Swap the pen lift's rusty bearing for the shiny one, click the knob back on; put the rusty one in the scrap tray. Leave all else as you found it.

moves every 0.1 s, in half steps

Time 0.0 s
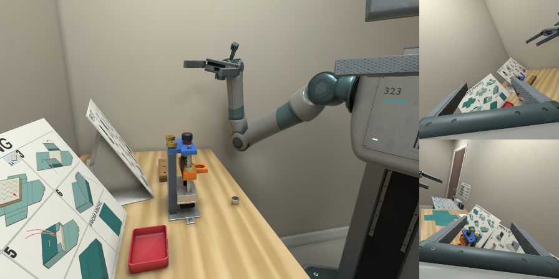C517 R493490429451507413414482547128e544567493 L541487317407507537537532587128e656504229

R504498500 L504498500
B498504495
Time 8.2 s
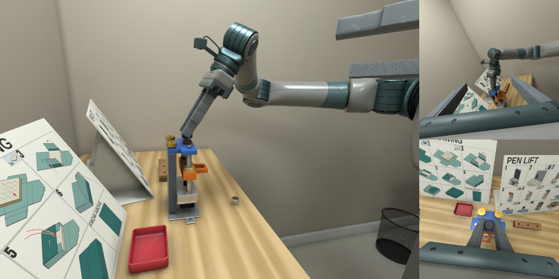C517 R485533380450586488476500597027e548510460 L552487335426507567565532569128e629504213

R503468501
R503470501
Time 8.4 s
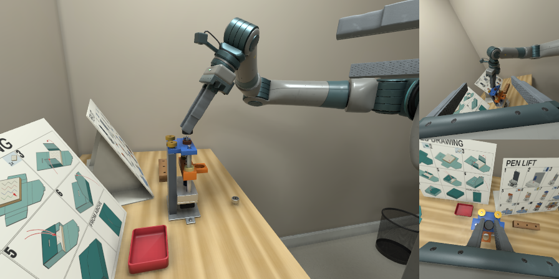C517 R485531380450586488476500597027e548508460 L552487335426507567565532569128e629504213

R501478502
hold
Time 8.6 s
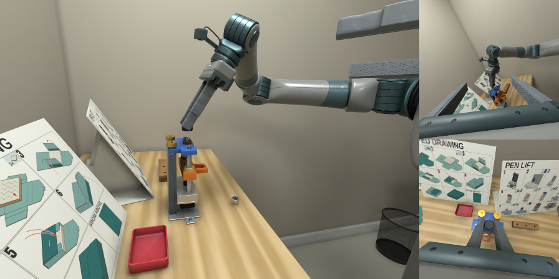C517 R485529380450586488476500597027e548507459 L552487335426507567565532569128e629504213

R503494501
hold
hold
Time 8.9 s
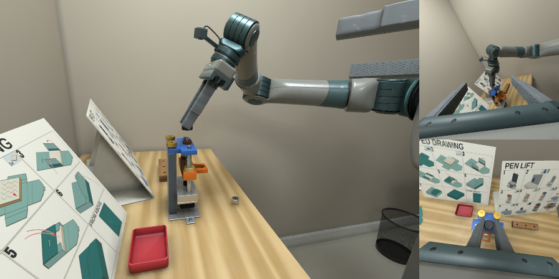C517 R485529380450586488476500597027e548507459 L552487335426507567565532569128e629504213

R525490509
R551486517
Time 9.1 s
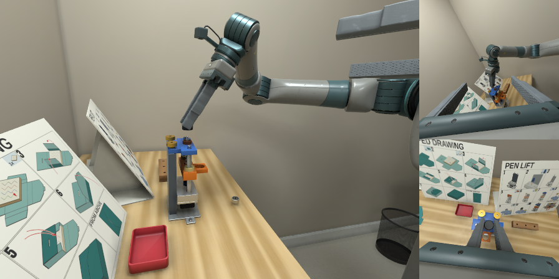C517 R485528380450586488476500597027e548507460 L552487335426507567565532569128e629504213

R581500531
R594528538
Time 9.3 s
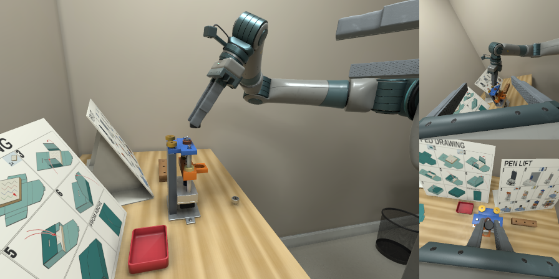C517 R492527383450586488476500597027e550507463 L552487335426507567565532569128e629504213

R592562543
R577588543
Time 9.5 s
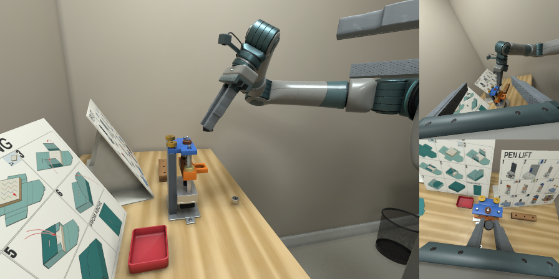C517 R500532386449585488476500597027e553510469 L552487335426507567565532569128e629504213

R557610537
R540622533
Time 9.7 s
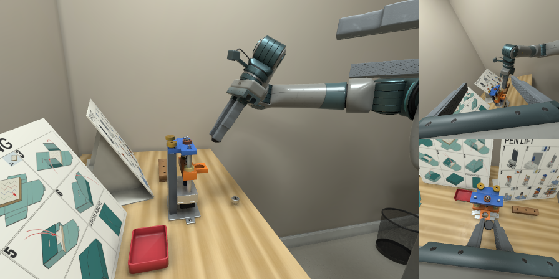C517 R506541390450586488476500597027e556515475 L552487335426507567565532569128e629504213

R524626527
R515626524e538556538
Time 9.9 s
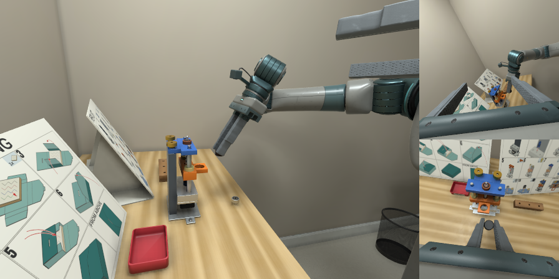C517 R508553393450586488476500597027e560520479 L552487335426507567565532569128e629504213

R507626521e536552533
R504620520e534548529
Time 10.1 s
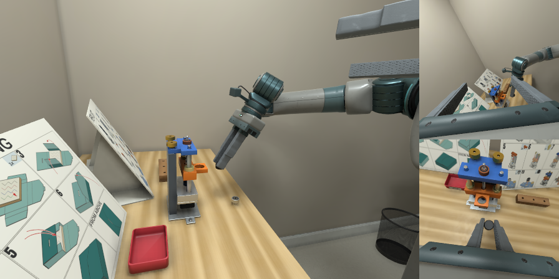C517 R509564394450586488476500597027e563525483 L552487335426507567565532569128e629504213

R504606515e526542521
R502586510
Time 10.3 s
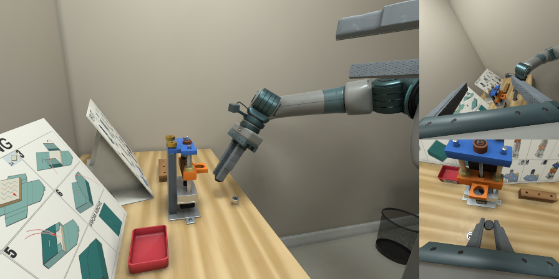C517 R509574396450586488476500597027e566529485 L552488335426507567565532569128e629504213

R502566506
R501550502
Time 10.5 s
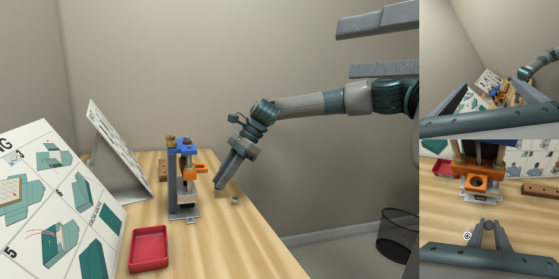C517 R509581397450586488476500597027e567532486 L552487335426507567565532569128e629504213

R503534501
R504522498
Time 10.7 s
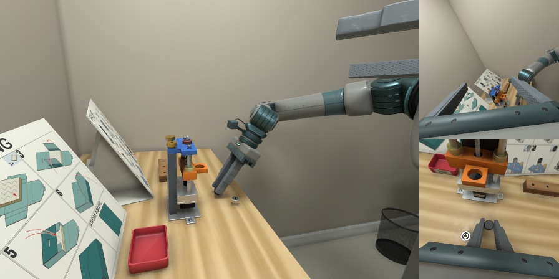C517 R509585397450586488476500597027e568533486 L552487335426507567565532569128e629504213

R502510499
hold
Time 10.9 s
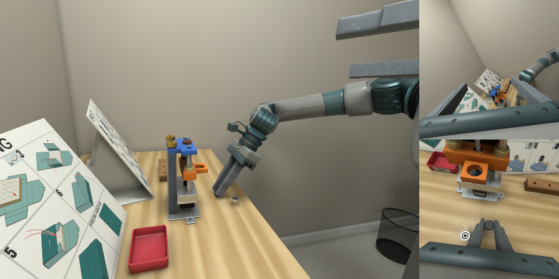C517 R509586397450586488476500597027e568534486 L552487335426507567565532569128e629504213

hold
R502500499500500500523 L486508513499494492494
